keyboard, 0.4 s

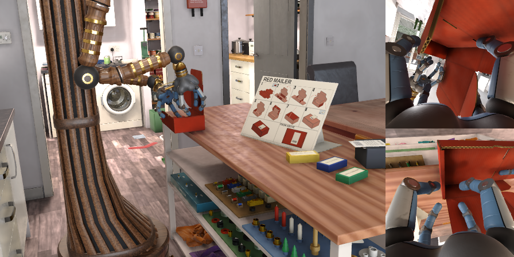R -21 391 1994, 22 94 25, 43 -32 84, 68, tips 0 -44 178, 45 0 178, 4 44 179, -44 0 178. L -97 419 2185, 52 41 -75, 12 83 54, 170, tips 0 93 178, 98 -1 179, 0 -97 179, -98 0 178. Base. Camera 512, -1 24 97, 100 5 0

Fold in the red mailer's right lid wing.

R> a52 r3 s22 k2 j2 z4 middle -2 1 1 L> z26 index -1 1 1
